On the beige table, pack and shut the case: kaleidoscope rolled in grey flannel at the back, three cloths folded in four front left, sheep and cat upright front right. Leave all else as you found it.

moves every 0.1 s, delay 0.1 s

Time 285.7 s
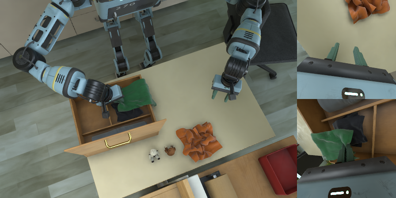C570 R472782348537592513412540472003e384739377 L584777350494597477403500526046e610724437

R476511492499500504500
R475509492499500504500e489494506
R475507492498500504500
R474505492498500505500
R475505493498500506500
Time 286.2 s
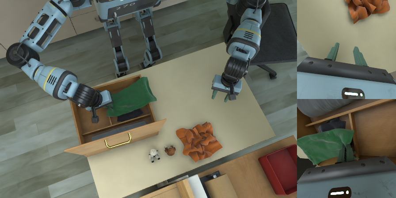C570 R459787344531595511410532471003e378737381 L584777350494597477403500526046e610724437

R479503494499500505500
R486502495499500503500
R492501497
hold
hold
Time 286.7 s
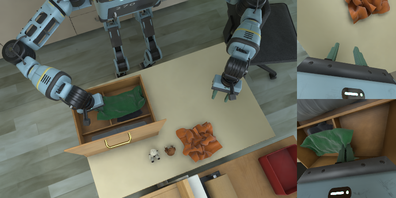C570 R450789341525597509408526471003e375736382 L584777350494597477403500526046e610724437

hold
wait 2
R497500499500500501500
R494501497500500502500
R490502495499500502500
R487502494499500503500
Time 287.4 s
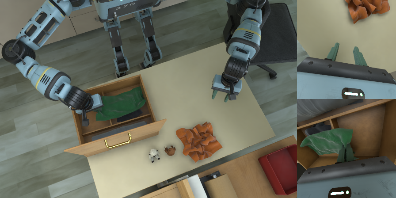C570 R448789340523597508407524471003e375736382 L584777350494597477403500526046e610724437

R489501495499500503500
R492501496
hold
hold
hold
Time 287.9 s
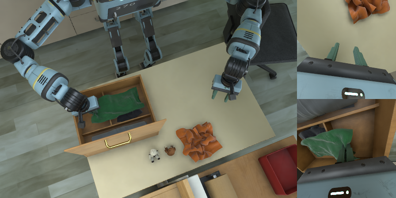C570 R444790338520598507407521470003e374736383 L584777350494597477403500526046e610724437

R500500500
R501499500500500501500
R503496501
R507492502499500502500
R511489504498500503500
R515487506498500504500
R516486507499500505500
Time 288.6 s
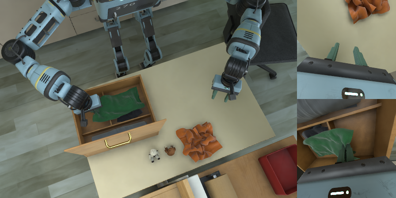C570 R448786340516599506406517470003e377735380 L584777350494597477403500526046e610724437

R516487507499500506500
R516488507498500506500
R517489508498500506500
R517491508498500506500e517495488
R517494508498500507500
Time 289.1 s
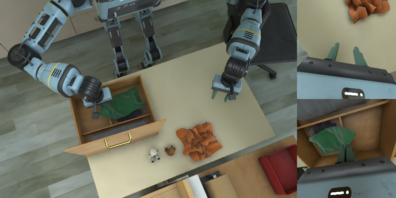C570 R457779344506600502405506470003e386733374 L584777350494597477403500526046e610724437

R518496508497500507500
R519498508497500507500
R519498508498500507500
R519499508498500507500
R519502508498500506500e524492490
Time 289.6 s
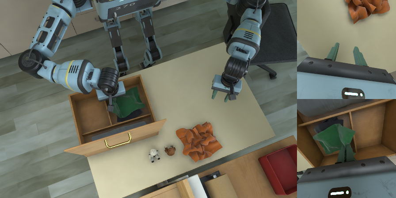C570 R467777348492600497405492470003e400733368 L584777350494597477403500526046e610724437

R518504507497500506500e522488491
R517507507497500507500e525487491
R517511508498500507500e526489492
R516511507498500506500e526489493
R515512506498500506500e524492495
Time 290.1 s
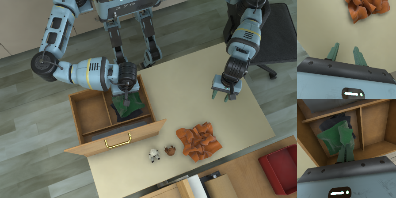C570 R477781353480598493407479471003e413726363 L584777350494597477403500526046e610724437

R514514506498500505500e525499496
R513516506498500505500
R513517506498500505500
R512515505498500504500
R509513504499500503500
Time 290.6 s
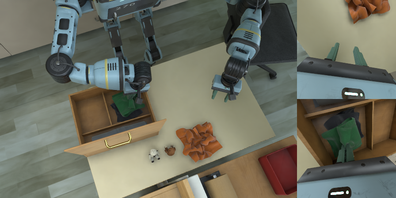C570 R484789356470595489410468472003e426729362 L584777350494597477403500526046e611724437

R506508502
R503504501
hold
R500500500
hold
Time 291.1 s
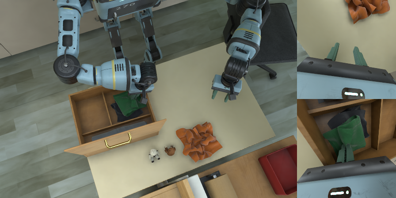C570 R487793357468594488410466472003e428730362 L584777350494597477403500526046e611724437

hold
hold
R502502501500500500513
R504503501501500498515
R504503501502500495500
R503502501503500492500
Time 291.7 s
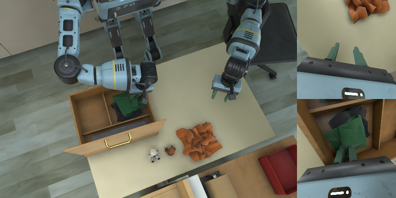C570 R488793357471595489409469472018e427731363 L584777350494597477403500526046e611724437

R504501501504500489500
R505500501505500486500
R506500502505500485500
R506500502505500485500
R507500502505499485500
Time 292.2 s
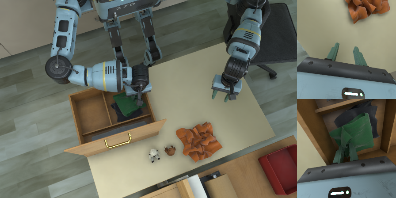C570 R490794358493600498405493470018e417734364 L584777350494597477403500526046e611724437

R507499502506500485500e479505505
R507497502506500485500e479504506
R506495502505500485500e480505506
R504491502503500489500
R501485501502500494500
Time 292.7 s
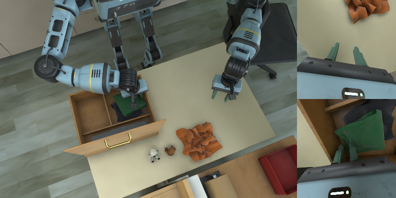C570 R494792359521598508407522471018e406737366 L584778350494597477403500526046e610724437

R498476499
R494469498
R489464497500500502500
R487464496499500503500
R491479498
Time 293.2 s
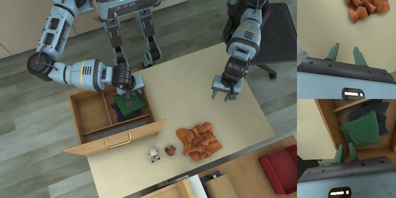C570 R491776358523597508407524471018e403730366 L584777350494597477403500526046e610724437

R497493499500500501500
hold
hold
hold
hold
L500500498498502501500
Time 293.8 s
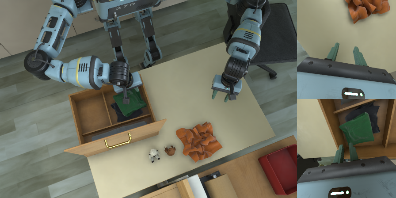C570 R489773357521597508407523471018e403729366 L584777350494597477403500526046e610724437

L500500496495504502496
L500502493492506504500
L499504491491508506494
L499508491490509506500
L498509491489509506496
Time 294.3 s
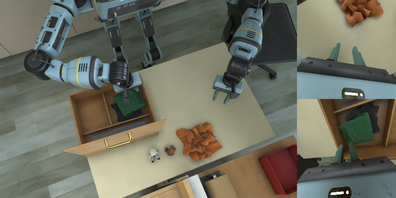C570 R489773357521597508407523471018e403729366 L584779347484593466407497536039e613728441

L498511491490508506500
L498512490490508506500
L497513490490509506500
L497514490490509506495
L496515491490509506500
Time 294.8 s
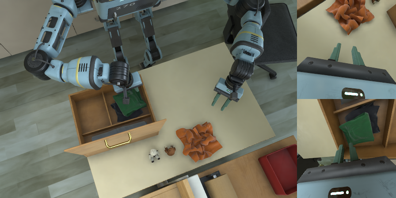C570 R489773357521597508407523471018e403729366 L583785342468582453414496551030e614737444

L496516491489508506497
L494519490489508506500
L491521489490508505500
L492519490492507504500
L494514493494505503500
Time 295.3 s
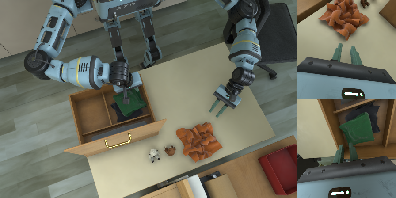C570 R489773357521597508407523471018e403729366 L580795336452568444423499564027e609749443

L496508497
L499503500499501501500
hold
hold
L497502496
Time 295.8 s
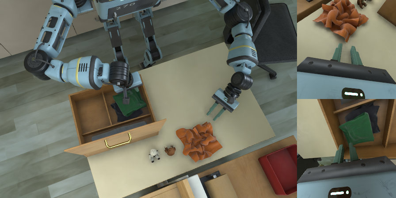C570 R489773357521597508407523471018e403729366 L579798335449564443426500567027e607752443

L495504493
L494503491e493497491
L494502491
L493500491
L493501492
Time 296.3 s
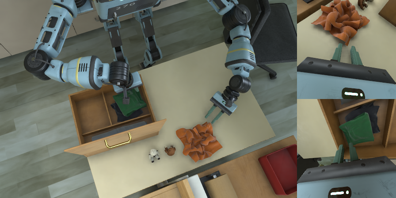C570 R489773357521597508407523471018e403729366 L576799331449564443426500567027e603751438

L493500492
L493500493
L494500493
L496500494
L498500497
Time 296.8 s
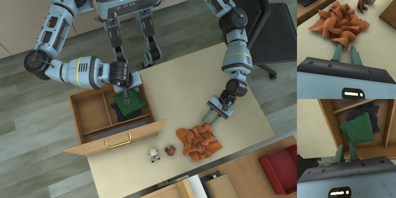C570 R489773357521597508407523471018e403729366 L572799327449564443426500567027e599751434

hold
hold
L499500499500500499491
L498500497500500499483
L498500497500500500500
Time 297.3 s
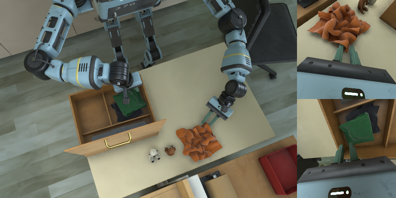C570 R489773357521597508407523471018e403729366 L571799326449565443426500567010e599751433

L499501498
hold
hold
L500500499500500500495
L500500499500500500495
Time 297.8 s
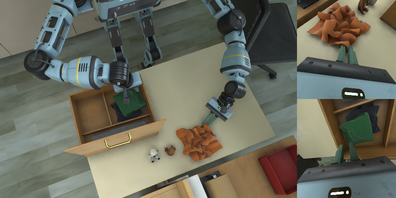C570 R489773357521597508407523471018e403729366 L571800325449565443426500567002e598751432

hold
hold
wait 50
R500497500499499499500 L501494502500500499500
R500494500498497498500 L502488505501501498500
R500491500497496497500 L503482507502502497500
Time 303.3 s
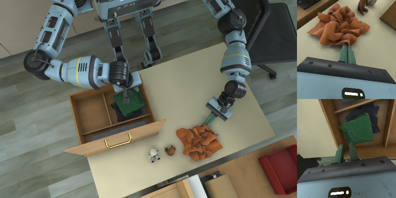C570 R489771357523597507408524468018e402728366 L571797326450566444426501567002e600750433

R501489501497495497500 L503478510502502496500
R502488500496494496500 L504475511502503494500
R503489500495493494503 L504476511503503493500
R504489501495492493500e492495503 L504475510504503492500e510476501
R504489501495491494500 L503476511504504492500
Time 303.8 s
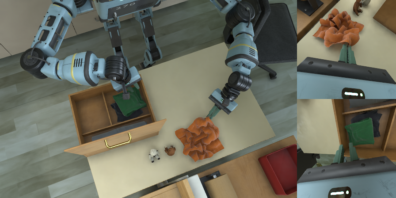C570 R490765358531595502415529456018e399726367 L573784332455574450430506571002e606740436

R505489501494491494500 L504476512504504492500
R506491502494491493500 L504478513504504492500
R506491502494491493500 L503477514504504493500
R506492503494491493500 L502478516504504493500
R506492502494491493500 L502480518504504493500
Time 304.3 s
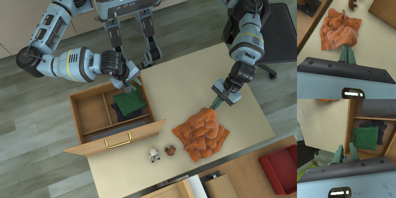C570 R494760359543590498429533438021e396726368 L575771339463583459437510577002e610730437

R507492502494491493500 L502481519504504493500
R508493503494491493503 L501481520504504493500e507482507
R509494503494491493500 L501481520503503493500
R509494503494491493500 L501481521503503493500
R509494504494491493500 L501481521504504493500
